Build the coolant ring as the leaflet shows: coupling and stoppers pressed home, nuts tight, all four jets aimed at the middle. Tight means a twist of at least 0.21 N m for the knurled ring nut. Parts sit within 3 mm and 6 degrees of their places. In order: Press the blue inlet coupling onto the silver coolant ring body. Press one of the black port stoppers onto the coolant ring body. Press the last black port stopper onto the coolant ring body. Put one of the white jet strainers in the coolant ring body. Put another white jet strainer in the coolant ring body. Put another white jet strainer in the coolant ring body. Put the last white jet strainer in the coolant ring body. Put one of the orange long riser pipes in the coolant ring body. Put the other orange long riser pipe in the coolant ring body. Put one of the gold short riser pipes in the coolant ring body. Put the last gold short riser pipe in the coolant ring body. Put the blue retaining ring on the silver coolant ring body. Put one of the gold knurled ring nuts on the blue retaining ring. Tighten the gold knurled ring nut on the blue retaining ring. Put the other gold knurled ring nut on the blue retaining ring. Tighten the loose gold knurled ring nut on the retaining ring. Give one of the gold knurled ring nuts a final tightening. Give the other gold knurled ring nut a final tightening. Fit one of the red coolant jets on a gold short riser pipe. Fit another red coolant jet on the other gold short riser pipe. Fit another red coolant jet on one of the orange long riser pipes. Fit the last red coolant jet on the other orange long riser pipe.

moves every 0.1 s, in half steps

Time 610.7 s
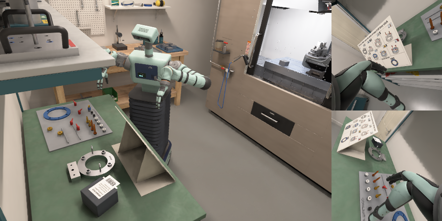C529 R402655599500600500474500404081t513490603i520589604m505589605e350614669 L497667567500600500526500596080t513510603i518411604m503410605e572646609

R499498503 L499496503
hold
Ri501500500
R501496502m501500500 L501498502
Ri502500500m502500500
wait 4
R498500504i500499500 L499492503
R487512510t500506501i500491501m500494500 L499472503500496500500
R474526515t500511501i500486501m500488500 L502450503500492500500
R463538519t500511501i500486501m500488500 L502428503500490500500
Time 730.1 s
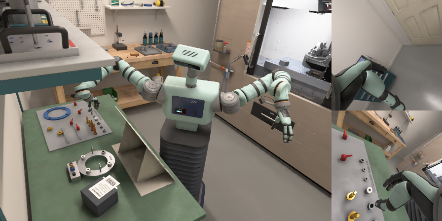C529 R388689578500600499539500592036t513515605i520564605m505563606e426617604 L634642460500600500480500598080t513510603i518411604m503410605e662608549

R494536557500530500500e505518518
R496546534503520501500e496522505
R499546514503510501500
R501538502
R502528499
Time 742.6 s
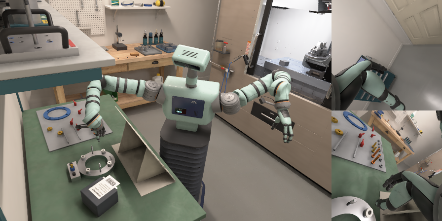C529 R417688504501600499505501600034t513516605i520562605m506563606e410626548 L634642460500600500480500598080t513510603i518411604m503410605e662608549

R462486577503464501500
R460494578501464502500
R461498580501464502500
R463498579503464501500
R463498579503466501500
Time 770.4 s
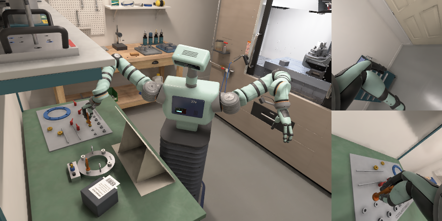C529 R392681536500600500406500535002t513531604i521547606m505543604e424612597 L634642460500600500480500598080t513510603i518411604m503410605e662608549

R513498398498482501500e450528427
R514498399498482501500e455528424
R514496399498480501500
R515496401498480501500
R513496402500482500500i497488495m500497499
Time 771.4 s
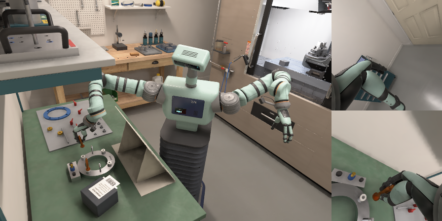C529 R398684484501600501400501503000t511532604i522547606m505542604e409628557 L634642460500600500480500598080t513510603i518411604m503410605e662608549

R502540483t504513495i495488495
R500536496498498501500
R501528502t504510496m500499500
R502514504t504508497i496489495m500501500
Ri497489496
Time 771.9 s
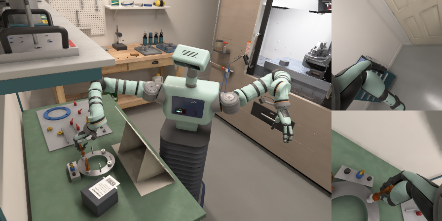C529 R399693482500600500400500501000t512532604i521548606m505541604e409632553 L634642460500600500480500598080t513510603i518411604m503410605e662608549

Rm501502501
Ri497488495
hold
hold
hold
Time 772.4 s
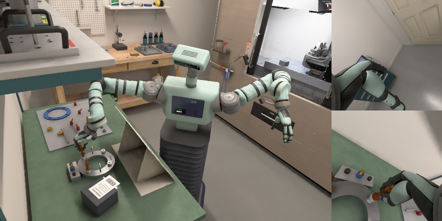C529 R399693482500600500400500501001t513531604i521548606m505542605e409632553 L634642460500600500480500598080t513510603i518411604m503410605e662608549

hold
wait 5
R501498502499500503500
R502500504497500506500
R502502504496500509500
R502502504497500511500
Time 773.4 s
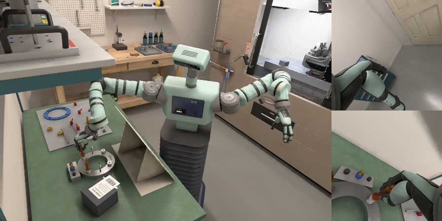C529 R399694482496600498400496501001t513531604i521548606m505542605e409632554 L634642460500600500480500598080t513510603i518411604m503410605e662608549

R504502503498500508500
R501504502
R501506502
R501504502
R501504502
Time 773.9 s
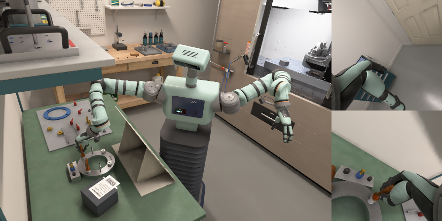C529 R399696482493600497400493501001t513531604i521548606m505542604e408633553 L634642460500600500480500598080t513510603i518411604m503410605e662608549

R501504502t504509497
R501504502
hold
Rt504510497
Rt504511496i496487495
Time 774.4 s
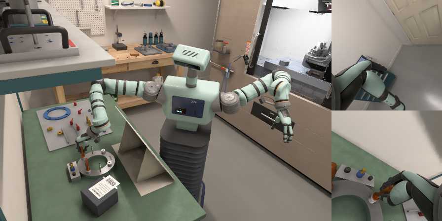C529 R399697482492600497400492501001t513531604i521548606m505542604e408633553 L634642460500600500480500598080t513510603i518411604m503410605e662608549

Rt504513495i496486494m500501500
R499498503t504514495
hold
Rt504511496m500501501
Rt504509497i495488495
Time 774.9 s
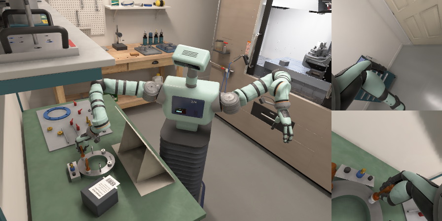C529 R399697482492600497400492501000t513532604i522547606m505542604e408633553 L634642460500600500480500598080t513510603i518411604m503410605e662608549

Rt503508497
Ri496489495
Ri497489496
hold
Rt502505498i499494498
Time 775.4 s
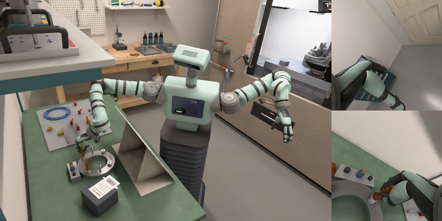C529 R399697482492600497400492501001t513531604i520548606m505541604e408633553 L634642460500600500480500598080t513510603i518411604m503410605e662608549

Rt500499500i500499500m500499500
Ri500501500m500501500
Rt500498500i499502500m500502500
Rt500498500i499502499m500504500
Rt500497500i499502499m500505500
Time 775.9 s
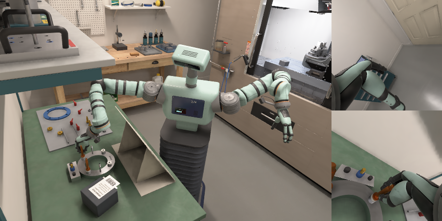C529 R399697482493600497400493501005t513529604i520551606m505542604e408633553 L634642460500600500480500598080t513510603i518411604m503410605e662608549

R501498502t500491500i500508499m500516501
Rt500489501i500510500m500517501
Rt500492501i500508500m500513501
hold
hold
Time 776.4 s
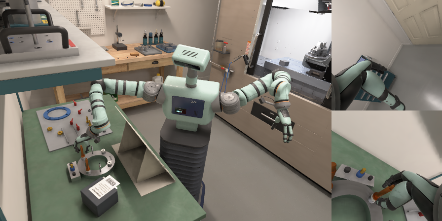C529 R399697482493600497400493501030t513518605i520561605m505560605e408633553 L634642460500600500480500598080t513510603i518411604m503410605e662608549

hold
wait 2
R501488502
R501472502
R501454502
R501438502
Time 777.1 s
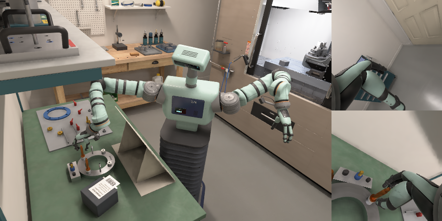C529 R399691482492600497400492501030t513518605i520561605m505560605e409631554 L634642460500600500480500598080t513510603i518411604m503410605e662608549

R500438509
R497448520
R495464532500508500500
R492478545500520500500
R491488550500530500500
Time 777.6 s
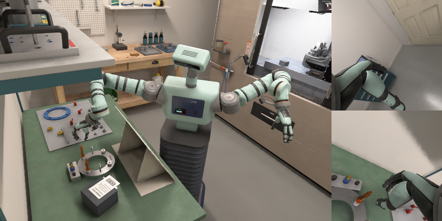C529 R398680489492600497401492508030t513518605i520561605m505560605e409626560 L634642460500600500480500598080t513510603i518411604m503410605e662608549

R491494550499536498500
R490496549499538498500
R490496549500538500500
R492498549500538500500
R491498550499538498500
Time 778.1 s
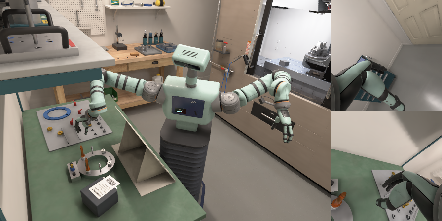C529 R395679502492600499410494542030t513518605i520561605m505560605e410624565 L634642460500600500480500598080t513510603i518411604m503410605e662608549

R490498549499538498500
R491498550499538498500
R492498549500536500500
R491496548500538500500
R491496548499538498500
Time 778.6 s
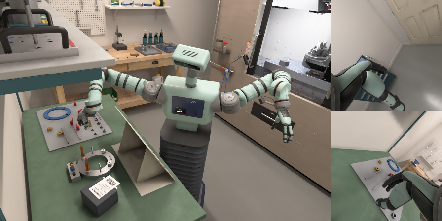C529 R392679515493600500430495572030t513518605i520561605m505560605e411622571 L634642460500600500480500598080t513510603i518411604m503410605e662608549

R491498550499538498500
R491498550499538498500
R491498550499538498500
R492498549499538498500
R491498548500536500500
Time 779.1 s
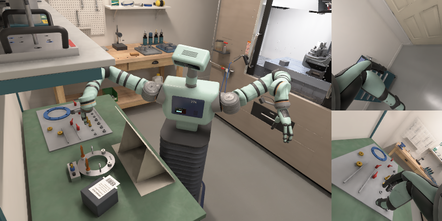C529 R390679529495600500461498592030t513518605i520561605m505560605e413619577 L634642460500600500480500598080t513510603i518411604m503410605e662608549

R490496549500536500500
R492496549499538498500
R492498549499538498500e507498521
R490498549499536498500e505504522
R490496549499536498500e508498523
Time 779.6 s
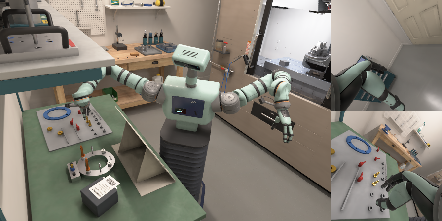C529 R387679542497600501496499600030t513518605i520561605m505560605e415618584 L634642460500600500480500598080t513510603i518411604m503410605e662608549

R492496549500538500500
R492498549500538500500
R492498549499538498500
R492500549499538498500
R491504548499536498500
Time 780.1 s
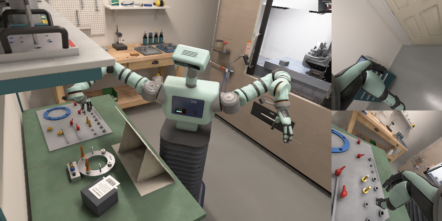C529 R385680555498600501532499595030t513518605i520561605m505560605e418617590 L634642460500600500480500598080t513510603i518411604m503410605e662608549

R492512545500536500500
R492522540500538500500
R495530532497538499500
R498538522497536499500e495520503
R499542512500530500500e492522498
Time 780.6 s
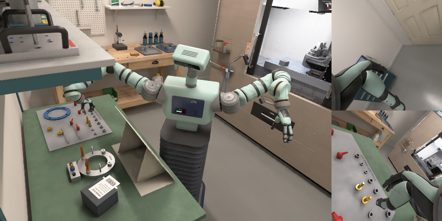C529 R383688564500600500564500577030t513518605i520561605m505560605e418619592 L634642460500600500480500598080t513510603i518411604m503410605e662608549

R500544504500520500500
R502542504500512500500
R501536502
R501522502498500501500
hold
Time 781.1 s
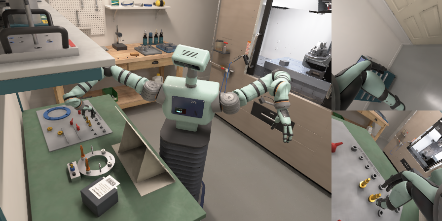C529 R382699565500600500571500570030t513518605i520561605m505560605e416622589 L634642460500600500480500598080t513510603i518411604m503410605e662608549

hold
hold
hold
hold
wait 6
R502510504t500503500i500499500
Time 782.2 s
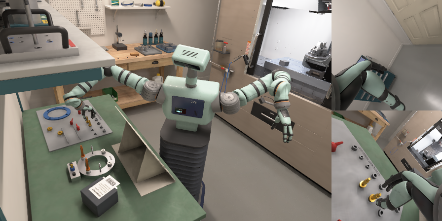C529 R383699565500600500571500570030t513518605i520561605m505560605e416622589 L634642460500600500480500598080t513510603i518411604m503410605e662608549

R502524504t500508499i500497500m500498500
R501526502t500503500
R501522502t500504499
R501516502t500509498i499496499m500496499
R503512501t500501500i500499500m500499500
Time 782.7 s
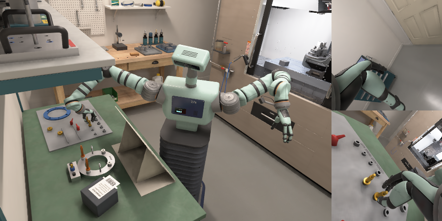C529 R383706565500600500571500570020t513525604i520558605m505558605e414623586 L634642460500600500480500598080t513510603i518411604m503410605e662608549

R504506503t500497500i500499500m500499500
hold
R501496502
hold
Rt500501500i500498500m500498500
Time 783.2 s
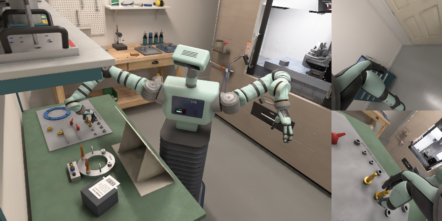C529 R383707565500600500571500570022t513522604i520557605m505557605e414623585 L634642460500600500480500598080t513510603i518411604m503410605e662608549

Rt500504500i500495500m500496500
Rm500496500
Ri500495500m500496500
Rt500503500i500495500m500496500
Ri500495500m500496500
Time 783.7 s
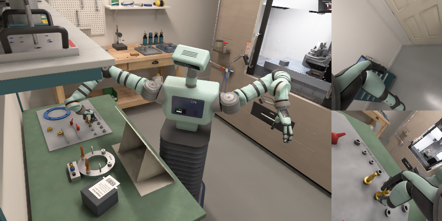C529 R383707565500600500571500570011t513527604i520550605m505551605e414623585 L634642460500600500480500598080t513510603i518411604m503410605e662608549

Rt500503500i500495500m500496500
Rt500503500i500495500m500495500
hold
Rt500498500i500500499m500495500
Rt500504499i499497499m500499499
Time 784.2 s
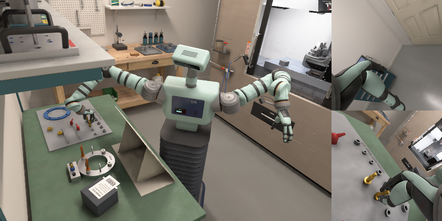C529 R383707565500600500571500570007t513527604i520546605m505546606e414623585 L634642460500600500480500598080t513510603i518411604m503410605e662608549

Rt501510497i499494498m500497498
Rt501513496i499494498
Rm500496498
Ri498494498m500495498
Rt501511497
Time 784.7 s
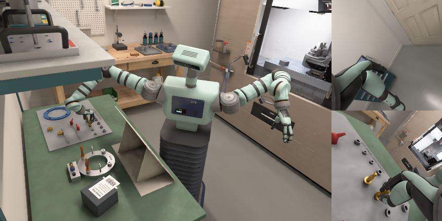C529 R383707565500600500571500570004t513529604i520545606m505546605e414623585 L634642460500600500480500598080t513510603i518411604m503410605e662608549

hold
Ri498493497m500494497
Rt501512496
hold
hold
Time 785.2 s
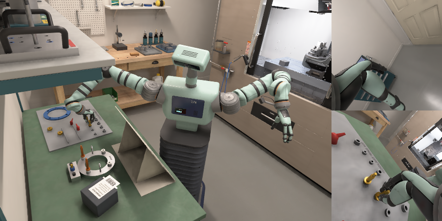C529 R383707565500600500571500570004t513529604i520545605m506546605e414623585 L634642460500600500480500598080t513510603i518411604m503410605e662608549

R501494502t501513495
R501488502
R501470502t502514495m499493496
R501452502
R503440501t502514495i498492497m499492496
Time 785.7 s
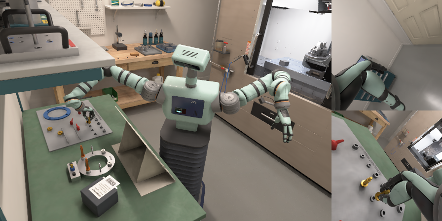C529 R382700565500600500571500570004t513530604i520545605m505546605e415622588 L634642460500600500480500598080t513510603i518411604m503410605e662608549

R503434501
R503440501
R503452501
R501472502
R501490502
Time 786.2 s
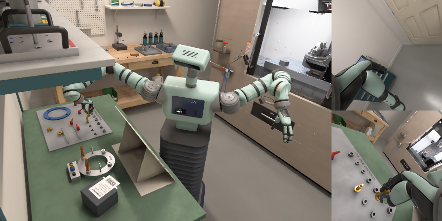C529 R383688565500600500571500570003t513530604i520545605m505546605e418619592 L634642460500600500480500598080t513510603i518411604m503410605e662608549

hold
hold
R501496502 B499499501
B494495511
B484488527
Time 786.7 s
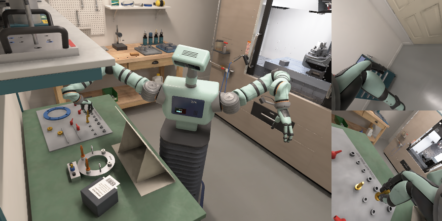C529 R382688562500600500569500572003t513530604i520545605m505546605e417619591 L636642463500600500478500597080t513510603i518411604m503410605e662608552

B475480543
B469474554
B467472557
B470475552
B477481540
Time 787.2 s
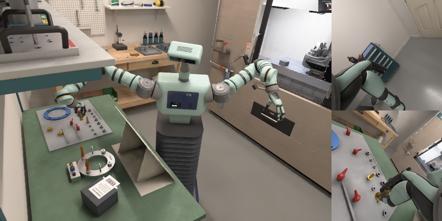C529 R374688552500600499554500584003t513530604i520545605m505546605e405619585 L642641504500600499459501591080t513510603i518411604m503410605e652608592

B486489524
hold
hold
hold
hold
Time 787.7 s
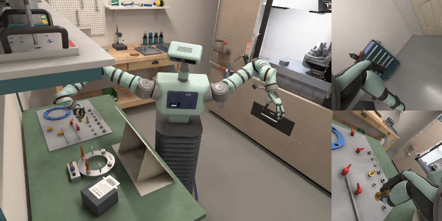C529 R375688548500600500552500586003t513530604i520545605m505546605e402619583 L645642507500600500457500590080t513510603i518411604m503410605e649608601

hold
hold
hold
hold
hold
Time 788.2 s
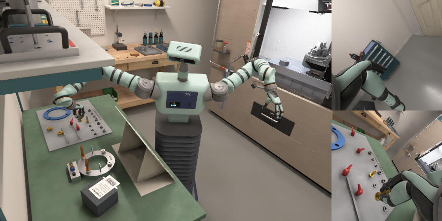C529 R374688549500600500552500585003t513530604i520545605m505546605e402619583 L644642507500600500457500590080t513510603i518411604m503410605e649608601

hold
hold
Re496518509
Re494532516
Re494534516
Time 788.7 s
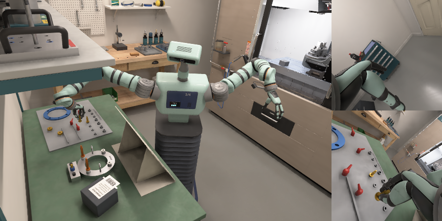C529 R374688549500600500552500585003t513530604i520545605m505546605e401623585 L644642507500600500457500590080t513510603i518411604m503410605e649608601

Re495532514
Re497532511
Re499530511
Re498530509
Re497528505
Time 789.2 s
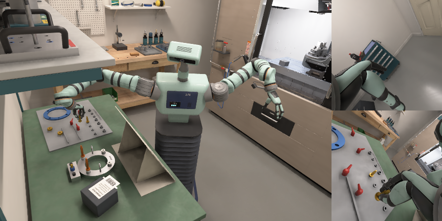C529 R374688549500600500552500585003t513530604i520545605m505546605e400631588 L644642507500600500457500590080t513510603i518411604m503410605e649608601

hold
hold
hold
R510484491
R519472479
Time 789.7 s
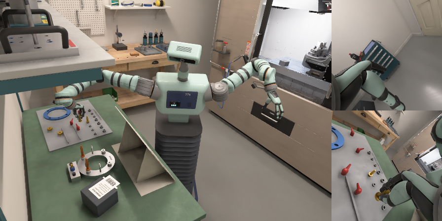C529 R376686547500600500552500585003t513530604i520545606m505546605e400633588 L644642507500600500457500590080t513510603i518411604m503410605e649608601

R533476461500492500500e499478478
R548484445500486500500e495480464
R557492432500480500500e494482452
R562494425500478500500e496478443
R565496422500476498500e501470430
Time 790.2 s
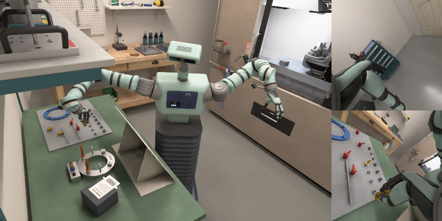C529 R390684529499600500537500593003t514530604i520545606m505546605e399627577 L644642507500600500457500590080t513510603i518411604m503410605e649608601

R567496421500474498500
R567498421498474499500
R565496422498476499500
R565496424498476499500
R565496422498474500500
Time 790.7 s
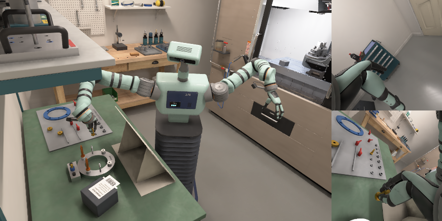C529 R408684507500600501513500599003t514530604i520545606m505546605e402620554 L644642507500600500457500590080t513510603i518411604m503410605e649608601

R565496422498474500500
R565496422498476499500
R565496422500476498500
R563496422500474500500
R560496427498476499500
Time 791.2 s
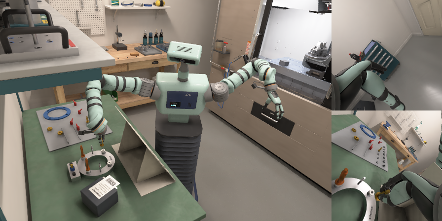C529 R425684485500600501489499599003t514530604i520545606m505546605e413618530 L644642507500600500457500590080t513510603i518411604m503410605e649608601

R555500433496478499500
R547510441498480500500
R538522453498482500500t500514495i498493497
R524534471498488499500
R511538487498494499500
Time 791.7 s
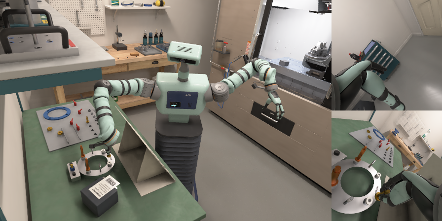C529 R436690472500600501475499597003t513530604i520545605m505546605e424621515 L644642507500600500457500590080t513510603i518411604m503410605e649608601

R503534495
R500528500
R499514502
hold
hold
hold
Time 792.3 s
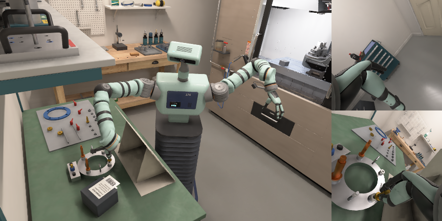C529 R436695472500600500474500597003t513530604i520545605m505546605e425625514 L644642507500600500457500590080t513510603i518411604m503410605e649608601

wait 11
R499498502
hold
hold
hold
R499498502504500501500
R499500502506500500500
R500502500508500500500
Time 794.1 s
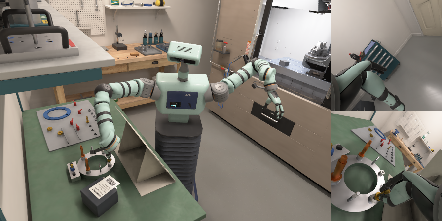C529 R436696472500600503474497597003t513530604i520545605m505546605e426625513 L644642507500600500457500590080t513510603i518411604m503410605e649608601

R500504498508500500500
R498504500
R499504502
R499504504m499491495
R501506504
